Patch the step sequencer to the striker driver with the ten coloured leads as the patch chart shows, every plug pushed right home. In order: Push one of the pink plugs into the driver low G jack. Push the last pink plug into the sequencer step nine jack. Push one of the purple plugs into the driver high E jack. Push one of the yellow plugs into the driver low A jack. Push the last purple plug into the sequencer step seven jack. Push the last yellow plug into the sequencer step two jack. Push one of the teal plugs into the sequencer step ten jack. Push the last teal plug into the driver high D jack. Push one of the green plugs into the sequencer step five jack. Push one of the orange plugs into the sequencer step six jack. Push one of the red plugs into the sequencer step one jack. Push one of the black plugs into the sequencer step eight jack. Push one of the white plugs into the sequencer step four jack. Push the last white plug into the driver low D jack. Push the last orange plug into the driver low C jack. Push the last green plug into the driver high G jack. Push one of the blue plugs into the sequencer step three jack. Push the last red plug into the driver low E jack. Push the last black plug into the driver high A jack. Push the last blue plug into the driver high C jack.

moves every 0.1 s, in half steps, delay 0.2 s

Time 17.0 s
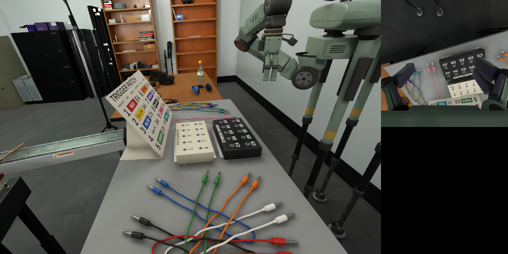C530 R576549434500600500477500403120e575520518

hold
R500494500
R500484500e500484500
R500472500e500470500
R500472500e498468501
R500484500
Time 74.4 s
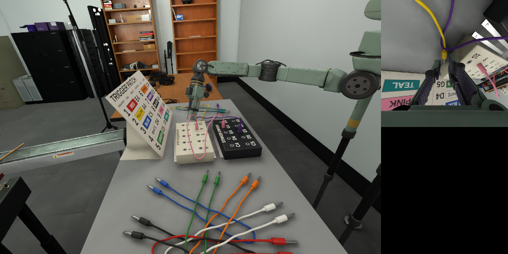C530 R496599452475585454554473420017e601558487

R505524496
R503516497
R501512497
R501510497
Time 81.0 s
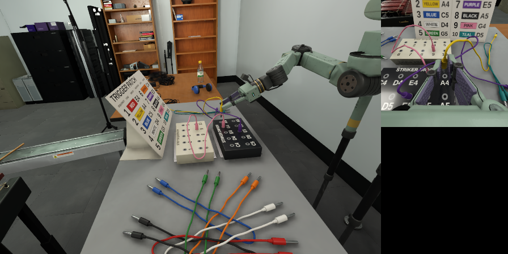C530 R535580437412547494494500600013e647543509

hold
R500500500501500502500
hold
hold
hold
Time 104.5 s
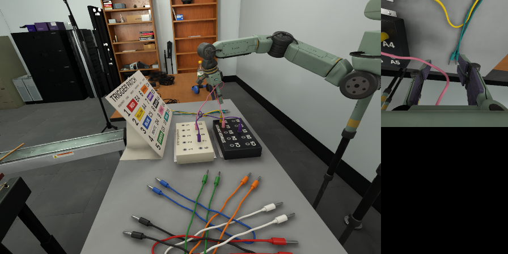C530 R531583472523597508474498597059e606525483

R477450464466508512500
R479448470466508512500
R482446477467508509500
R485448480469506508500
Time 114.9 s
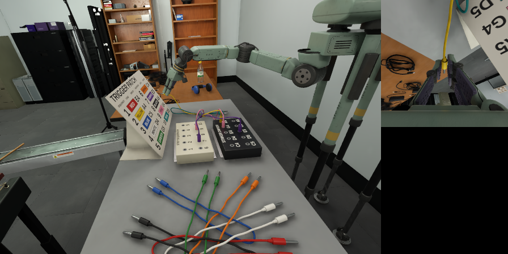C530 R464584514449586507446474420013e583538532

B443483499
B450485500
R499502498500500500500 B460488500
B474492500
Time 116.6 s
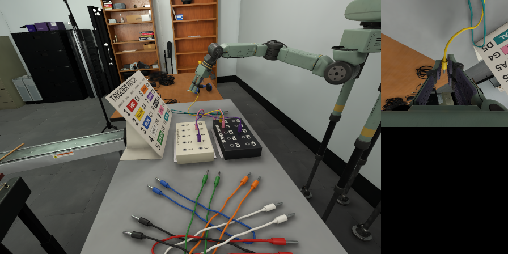C530 R502582517448585506443470423013e621538535

R500486483473524502500
R498484475471526503500
R498482468469526504500
R497482460471526503500
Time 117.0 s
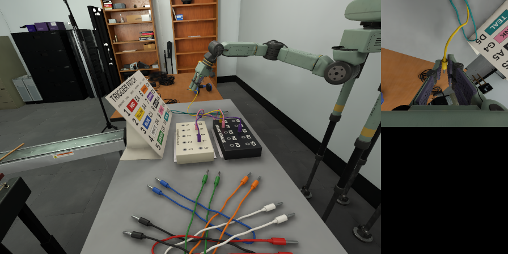C530 R502579514447585500434459437013e622538535

R496480454471526503500
R497480445471526503500
R499480438469526504500
R497478430469526504500
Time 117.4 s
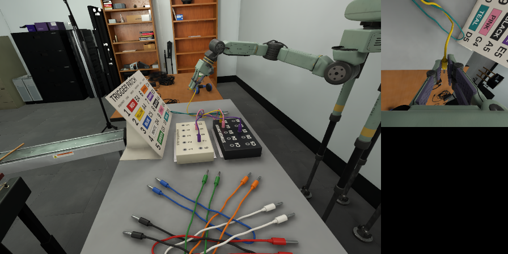C530 R501575505443582492425445464013e621538535

R496478426471526503500
R496478420471526503500
R496480415471526503500
R496480409469526504500
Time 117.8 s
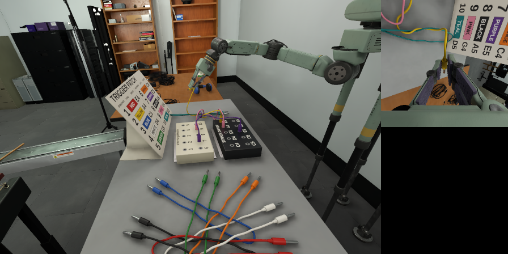C530 R500571491439578486422438491013e619537533

R494480405471526503500
R494482401471526503500
R494482401469526504500
R495484398469528504500
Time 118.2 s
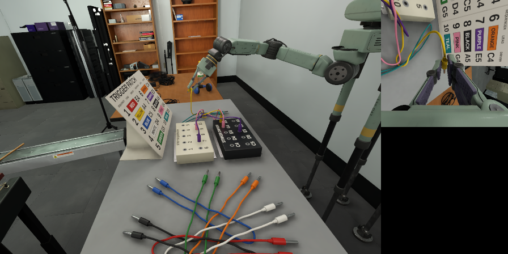C530 R499567475435574483424436515013e616535530

R494486401471528503500
R494488401471526503500
R495490403471526503500
R495492403469526504500
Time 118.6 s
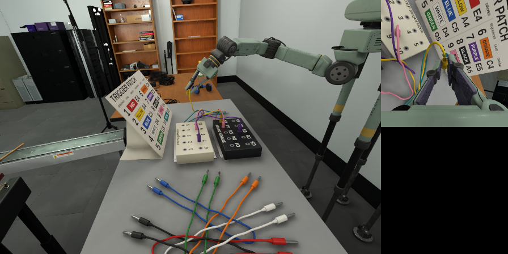C530 R497563451429567482433441545013e608533519

R496494405470528506500
R496498409470528506500
R495502413469526504500
R496506420469526504500
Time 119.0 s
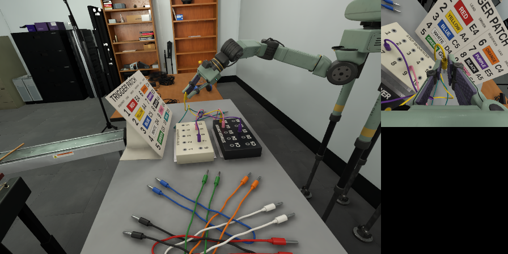C530 R495562432423561482446451568013e601534509

R498510425471528503500
R499512434471526503500
R499514438469526504500
R497518445469526504500
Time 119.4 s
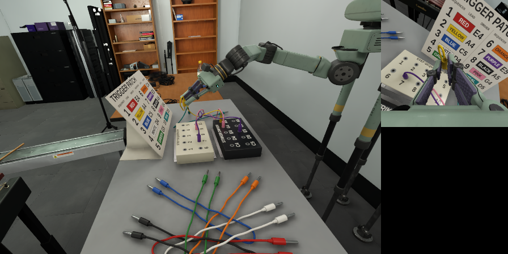C530 R494563416418556485461466586013e595538497

R498520451471526503500
R499528460471528503500
R499532466472526505500
R500544472478522505500
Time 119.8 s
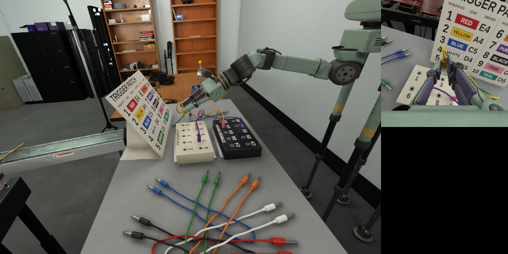C530 R493567405414551489479485597013e591544488

R500552478484516502500
R499546487
R500536496
R500518500
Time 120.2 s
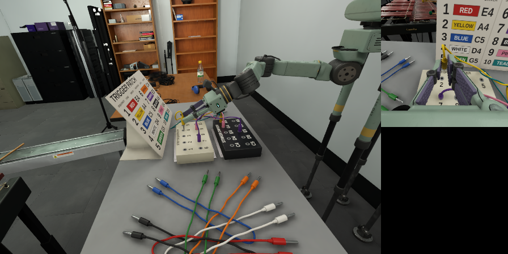C530 R493576399412547495493499600013e590552482

R500508500
hold
hold
hold
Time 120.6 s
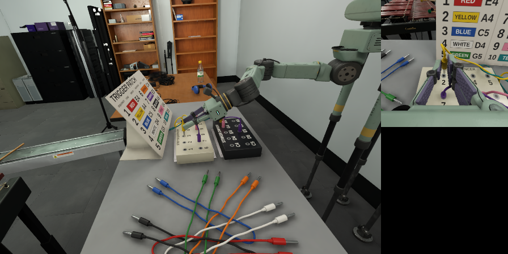C530 R493580399412547495494499600013e589553482

hold
R500500500
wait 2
R499510498499500503500
R501522497
R501530497
R499528498
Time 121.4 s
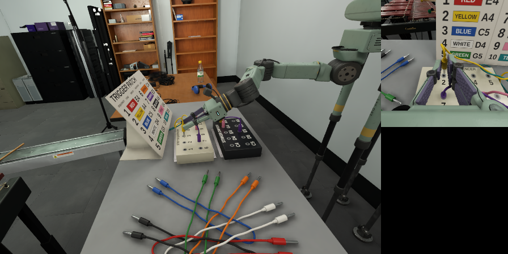C530 R493582399412546494494500600013e589554482

R499530498
R501530497
R504524498502500488500
R502518499503500475500
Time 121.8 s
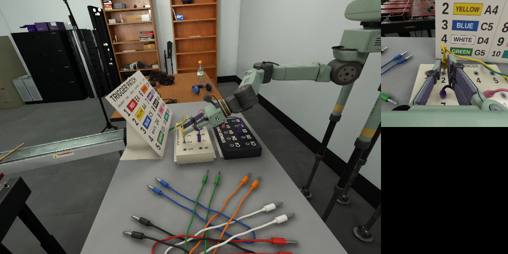C530 R492587399411546494493500600013e589557482

R501510497503500464500
R502510499503502460500
R501510497505502459500
R501512497504500462500
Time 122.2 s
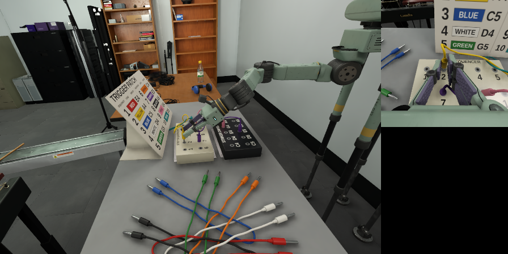C530 R492588399420560495493500600013e589556480

R504518498502500473500
R504524498
R502530499
R502536499
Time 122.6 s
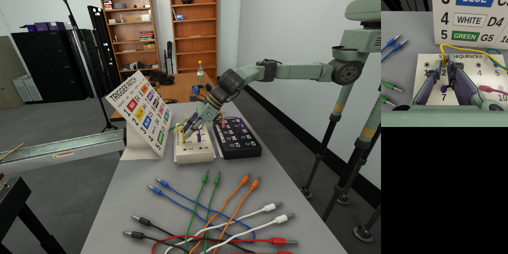C530 R492589399434575496493500600013e588552472

R502538499
R502532499
R502524499
hold
